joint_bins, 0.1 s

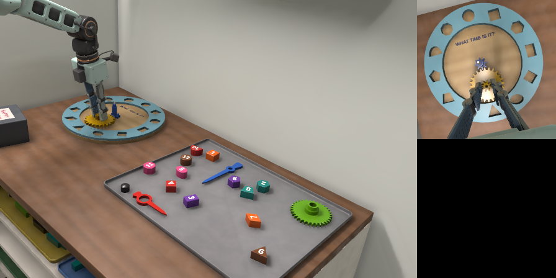R joints -37 67 -33 56 32 55 11, 685 252 49, 17 -1 -99, -5 -100 0, 26. Torso joints 320. Base. Camera -129 -754 639, 72 51 -46, 61 -79 8

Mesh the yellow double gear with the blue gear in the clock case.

128 128 128 128 128 128 128 2 128 128 128 128
